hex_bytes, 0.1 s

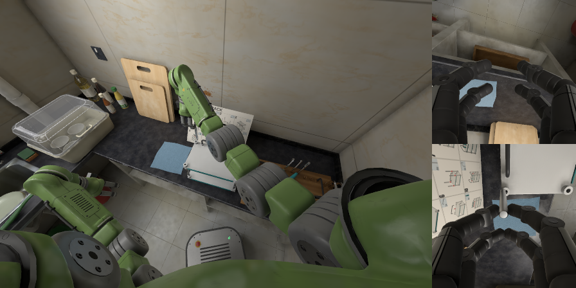R -126 551 518, 1 100 -1, -28 0 -96, 7, tips 18 -12 146, 18 11 147, -18 6 145, -18 -6 145. L -485 658 213, 2 97 22, -99 0 10, 32, tips 18 24 147, 18 -24 147, -18 -23 147, -18 24 146. Base. Camera 872, 0 81 58, 100 0 0

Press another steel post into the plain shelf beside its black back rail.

7F8807800800800800FFF800800800800800800800800800800800800800800800800800800BF0800800800800800800800800800800800800800800800
